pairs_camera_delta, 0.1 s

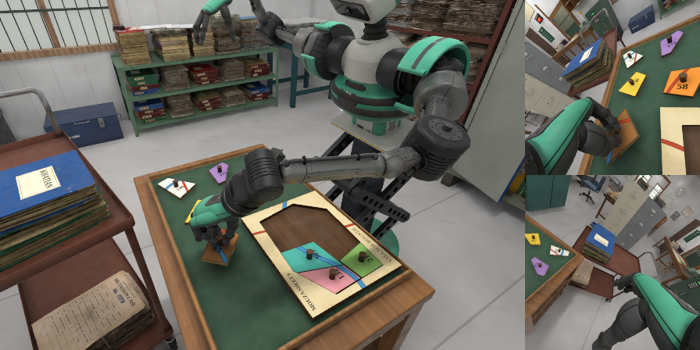R -147 -442 928, 1 83 56, -88 27 -39, 96, tips 15 -12 123, 21 106 124, 4 106 125, -13 107 122, -28 104 102. L -86 129 584, 1 82 57, 92 22 -34, 5, tips 15 -35 124, 23 -53 125, 7 -57 126, -10 -41 62, -22 -39 57. Base. Camera 489, -1 -83 -56

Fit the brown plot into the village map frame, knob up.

R: position x=+1 y=-1 z=+0 | L: position x=+10 y=-18 z=-5 rotation rx=-0.1 ry=-8.7 rz=-5.9 grip=-5 thumb thumb_x=+0 thumb_y=-4 thumb_z=-1 index index_x=+0 index_y=+1 index_z=+0 middle middle_x=+0 middle_y=+3 middle_z=-1 ring ring_x=+0 ring_y=+0 ring_z=+0 little little_x=+0 little_y=+0 little_z=+0 | base forward=+0 left=+0 turn_left=+0.0
